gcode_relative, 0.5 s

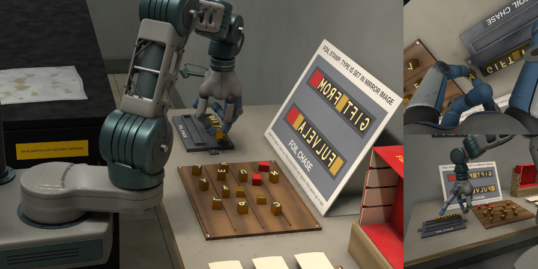R 483 233 62, 0 0 -100, 98 19 -1, 16, tips 0 -18 157, 125 0 137, 0 16 157, 24 0 98. Base. Camera -18 -1222 758, 27 87 -42, 96 -28 5

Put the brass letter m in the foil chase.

G91 G1 X25.6 Y131.9 Z-2.1 A0.0 B0.2 C-11.4 S1.0
